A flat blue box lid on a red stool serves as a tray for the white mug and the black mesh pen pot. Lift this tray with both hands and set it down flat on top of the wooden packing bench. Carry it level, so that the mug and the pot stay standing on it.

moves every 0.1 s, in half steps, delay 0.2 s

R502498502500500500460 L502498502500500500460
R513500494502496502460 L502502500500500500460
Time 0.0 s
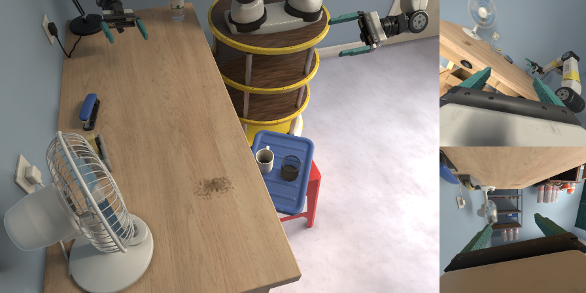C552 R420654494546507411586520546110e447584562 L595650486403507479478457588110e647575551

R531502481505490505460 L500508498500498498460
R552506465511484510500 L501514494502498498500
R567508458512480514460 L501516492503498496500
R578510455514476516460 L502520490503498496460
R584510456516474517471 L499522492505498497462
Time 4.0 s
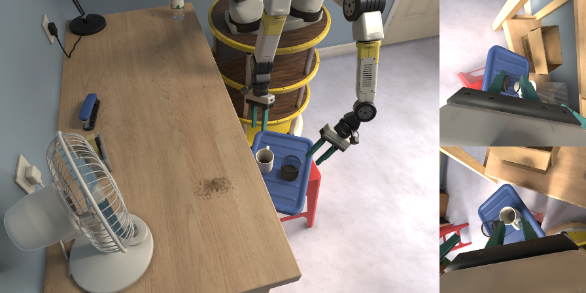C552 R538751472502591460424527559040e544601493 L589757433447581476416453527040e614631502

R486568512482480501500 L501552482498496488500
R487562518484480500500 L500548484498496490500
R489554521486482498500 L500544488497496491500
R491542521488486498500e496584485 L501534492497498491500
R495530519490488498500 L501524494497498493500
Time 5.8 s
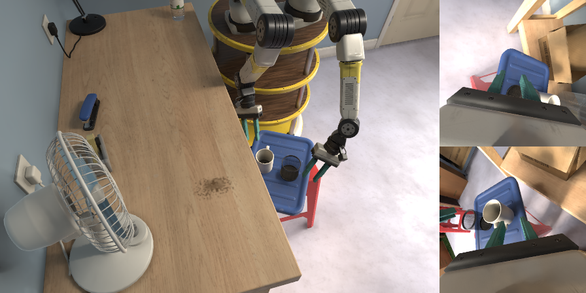C552 R533774477514582444413537532040e543639482 L589775427459587472409465524040e607647500

R497546493 L495548495
R499554496 L499554496
R500558498 L500558500
R502556500e505558505 L501556504
R501550504 L503552507
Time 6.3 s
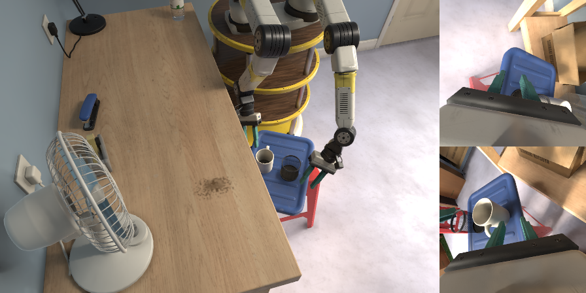C552 R533785475514582444413537531040e541648482 L588787425459587473409465524040e606659501

R503544507 L505544507
R503534507 L503534507
R501524504 L501524504
R500516502 L501516504
R500510502 L501510504
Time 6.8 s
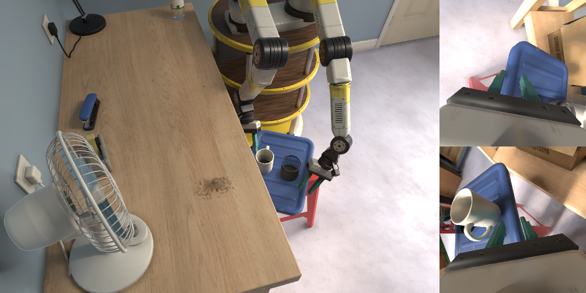C552 R534799476514582444413537532040e542663483 L589801427459587473409465524040e606677506

hold
hold
hold
R500498502500500502460 L500500502500500500460
hold
R502500500
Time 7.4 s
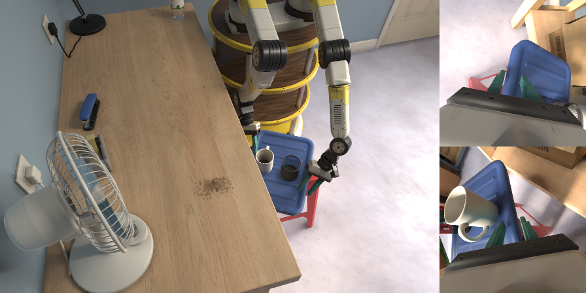C552 R533800476514582444412536532040e542664484 L589802427459587473410464524040e606680506

hold
hold
hold
hold
hold
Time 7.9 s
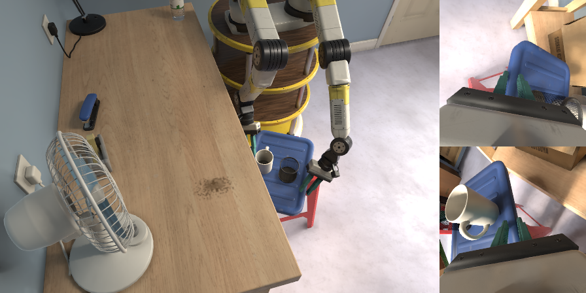C552 R533800476513582444412536532024e542664484 L589801426459587472410464524025e606680506

R502500502498500500500 L501502508500500500500
R502492502496500499500 L501494508498500502500
R502484502494500501500 L501484506495500503500
R502472500491500503500 L499470504493500505500
R502468500491500505500 L497462504491500507500e518460491
R502468500489500504500 L497462504491500507500
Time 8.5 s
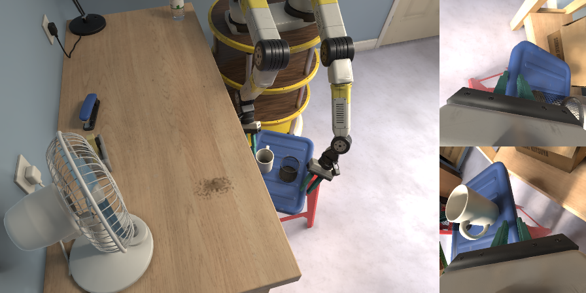C552 R533797477512580441411535530024e544663484 L589799427458585469410464525025e609673505

R504470501490500502500 L499464504493500507500
R504474501492500501500 L500470502495500507500
R502482500494500501500 L497478504
L499488504
L499494504501500504500
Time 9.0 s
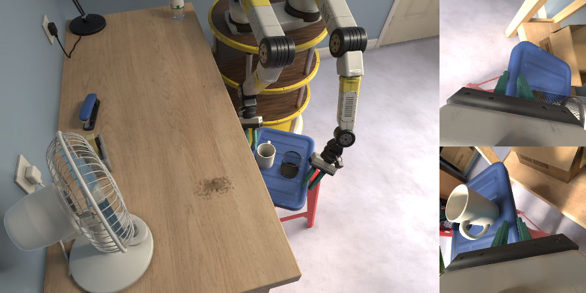C552 R533791477508577436410533528024e547661484 L589792427455581464411463528024e614665503

hold
hold
R511482496500498498500e508482499 L508480501499498504500
R520466489e514462498 L521462497
R529450482498496498500e516444498 L533446493502494502500
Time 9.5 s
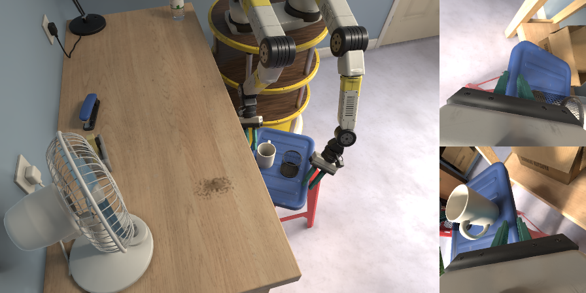C552 R534790477508576436410533528024e548661485 L589791427454581464411463527024e614664503

R534436475498492498500e516430500 L541434494502492502500
R539424470498490498500e516412502 L552424494501490504500
R540416466498488498500e513402506 L555416496501488504500
R536408465498484498500e504396511 L555408500502484502500
R530404466498482498500e496392516 L552404506500484502500
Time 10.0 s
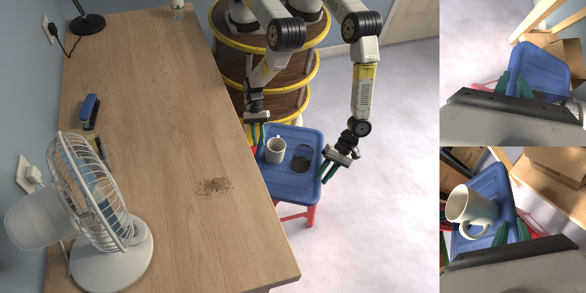C552 R543772469513577437408533520024e554638485 L603772424457581459410462520025e622645503

R523400469498482498500e485392518 L543400513500482502500
R512396474498482498500e472390522 L533398519500482502500
R501394478499482496500e459390528 L520396525501482504500
R495394483499482496500 L513396532501482504500
R490394488498482498500 L505396535500482502500
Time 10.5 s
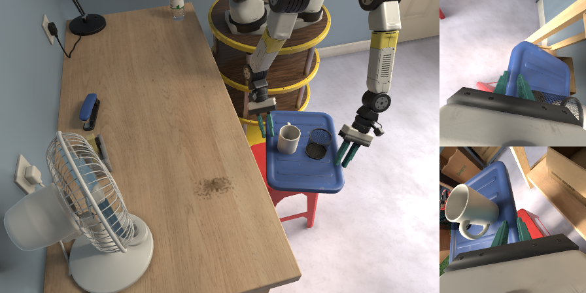C552 R548745462525577440406533503024e549607492 L614745428466581452407463503025e629617510

R485394492498482498500 L498396538500484502500
R483396495498484498500e438400559 L492396537499486504500
R482396497498486498500e441406570 L490396537499486504500
R482394499500488498500e435408579 L486396536502488502500
R481394503500490498500e434414587 L483396534502490502500
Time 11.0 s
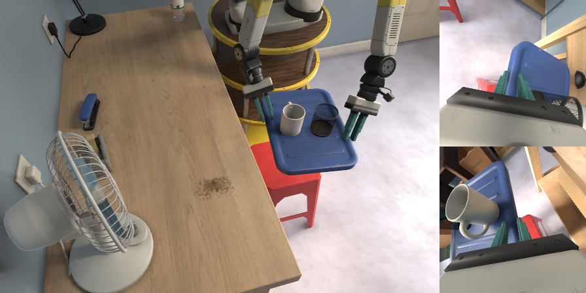C552 R544717459534576445406533487024e533578507 L615716437474581447408462488024e629589524

R479396507498494498500e437426594 L479400529499494504500
R476402510498496498500e441436594 L474406524
R471414516e448450589 L466416521500500502500
R463426519 L457426520
R453440519 L446442520
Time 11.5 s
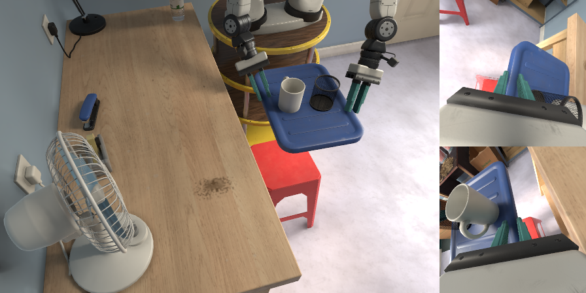C552 R537690462538576448407533481023e516558534 L610690444477581445409462482024e618569540

R440454521 L434456522
R426468523 L417470524
R411478527 L405478526
R403488528 L394488528
R399496527 L391494528
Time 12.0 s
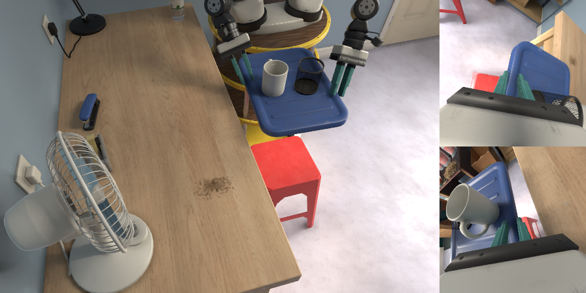C552 R518680468538576448408533481024e506553549 L591680450478581445409463481024e607561549

R397500527 L391498528
R396500529 L391500528e495504491
R396500529 L391502528e515512482
R398502529 L391500528e506514477
R399502527 L391498528
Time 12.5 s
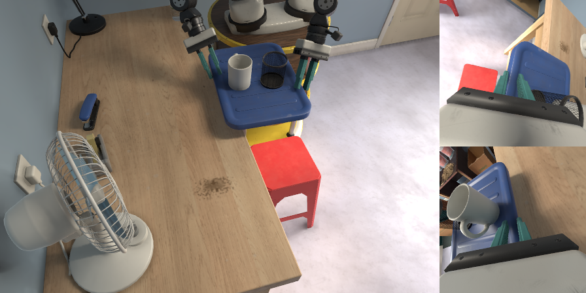C552 R489680475538576448408533481024e499555546 L562680458478581445409463481024e603560549

R396502529 L389498527
R396502529 L389498527
R396502529 L391498528
R398502529 L391500528
R398504529 L391500528
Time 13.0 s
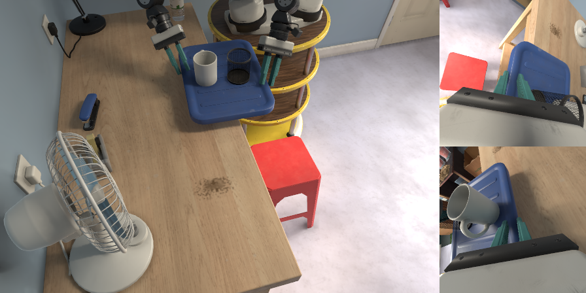C552 R460681482539576448408533481023e489563537 L533681465478581446409463481024e592563545

R398508529 L391504528
R399512527 L392508528
R407518526 L399516525
R415524523 L408522522
R430528520 L422524520
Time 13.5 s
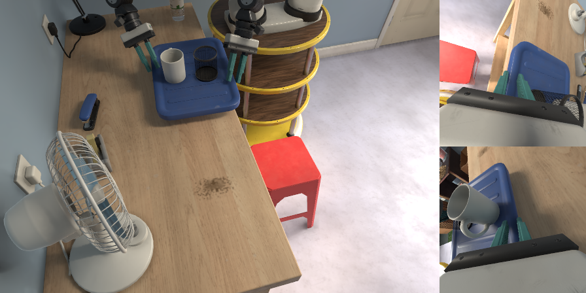C552 R432684489539576448408533481023e473576529 L505685472478581446409463481024e576569540

R445528518 L437524517
R459522514 L451520513
R472516510 L466516509
R487514506 L481512505
R499514504 L491510503
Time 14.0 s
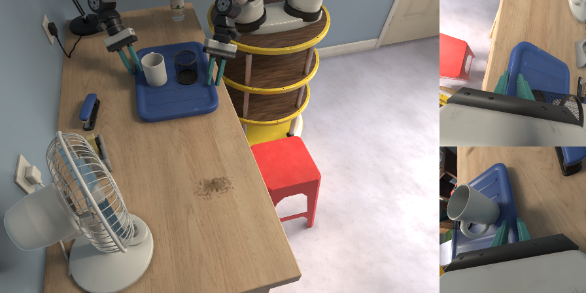C552 R417691493538576448408533481023e462587527 L490692476478581446409463481024e565576537

R504510503 L496508501
R504506503 L497506504
R504504503 L497504504
R504506503
hold
hold
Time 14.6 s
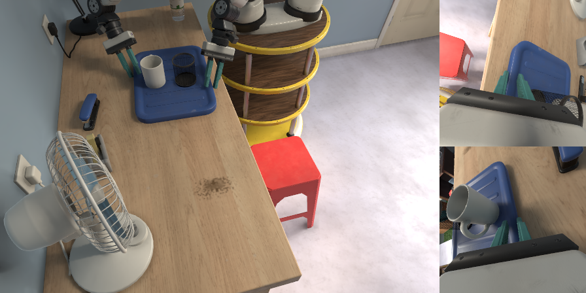C552 R416693493538576447407533481023e461588527 L489694476477581445409462482024e563577536

R504502503501502496523 L496502501500500502522
R504500503 L496500501
R504498503 L496498501
R502496502 L500496502
R501494504
R501492504 L502494502
R499482504 L504482503
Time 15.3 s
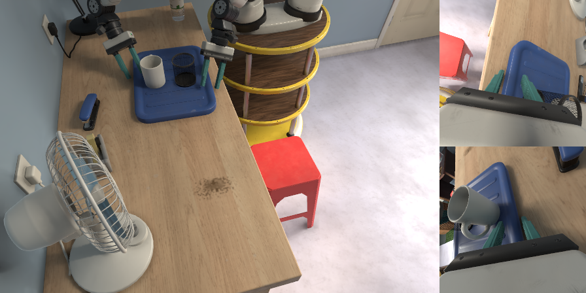C552 R416693493539575447408534482046e461589527 L489694476477580445409462482046e563577536

R495464503 L509464507
R487436504 L518440515
R479414505 L527420520
R475404506 L535408526
R471404506 L538408530
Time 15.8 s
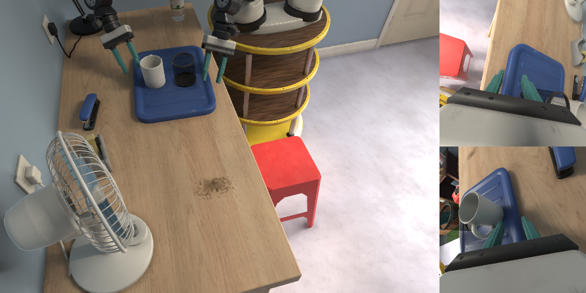C552 R414682493539575447408534482046e463583530 L491683478477580445409461482046e570569542

R473416506 L534422528
R479436505 L527440522
R489464504 L514468512
L505490505
hold
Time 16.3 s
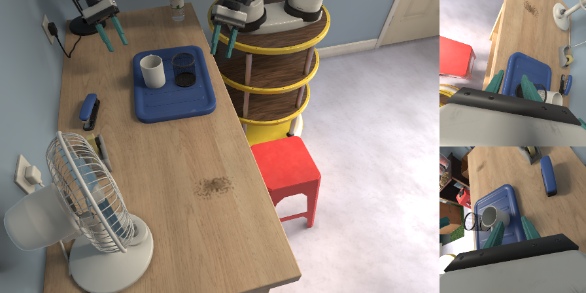C552 R407661494539576447408534482046e464580534 L499663484476580445409461482046e582559553

hold
R502498502
hold
hold
L503498505
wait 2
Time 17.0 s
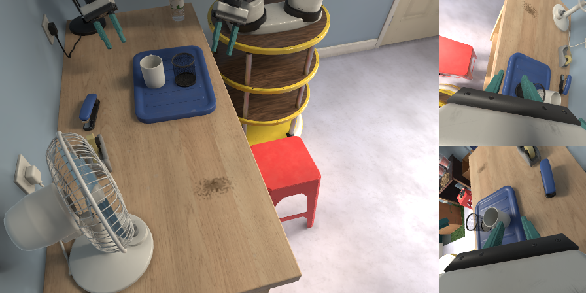C552 R407660494539575447408534482046e464580534 L500663484477580445409462482046e582559553

hold
hold
hold
hold
hold
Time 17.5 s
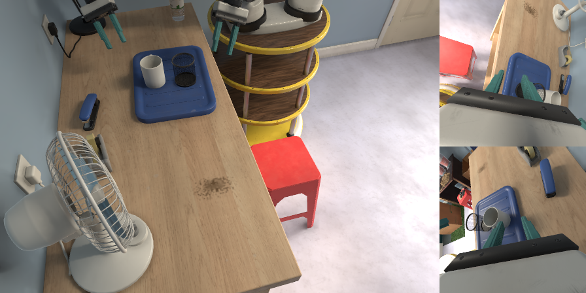C552 R407660494539575447408534482046e464580534 L500663484477580445409462482046e582559553

hold
hold
hold
hold
hold
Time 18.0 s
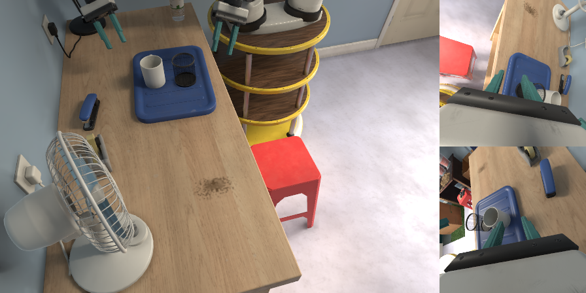C552 R407660494539575447408534482046e464580534 L500663484477580445409462482046e582559553

done
